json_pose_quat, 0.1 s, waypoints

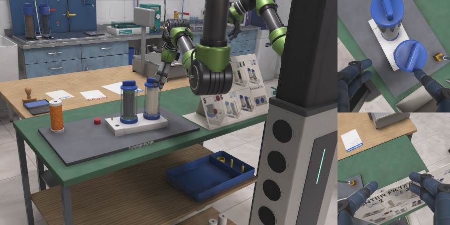R 512 -247 367, 55 -16 -82, -28 -96 0, 55, tips 0 -37 145, 12 35 146, -12 35 146. L 474 116 216, 16 22 -96, 78 -63 -1, 75, tips 0 46 146, 12 -47 147, -12 -47 146. Base. Camera -613 862 605, 75 -55 -37, -58 -82 4
{"right": {"position": [0.512, -0.247, 0.367], "rotation": [0.042, 0.944, -0.135, 0.299], "gripper": 0.055, "thumb": [0.000, -0.037, 0.145], "index": [0.012, 0.035, 0.146], "middle": [-0.012, 0.035, 0.146]}, "left": {"position": [0.474, 0.116, 0.216], "rotation": [0.065, -0.894, -0.426, -0.122], "gripper": 0.075, "thumb": [0.000, 0.046, 0.146], "index": [0.012, -0.047, 0.147], "middle": [-0.012, -0.047, 0.146]}, "base": [0.000, 0.000, 0.000]}

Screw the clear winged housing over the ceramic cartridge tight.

{"right": {"position": [0.513, -0.247, 0.367], "rotation": [0.040, 0.944, -0.132, 0.299], "index": [0.012, 0.035, 0.147]}, "left": {"position": [0.515, 0.116, 0.205], "gripper": 0.077, "thumb": [0.000, 0.048, 0.146], "index": [0.012, -0.048, 0.147]}, "base": [0.001, 0.000, 0.000]}
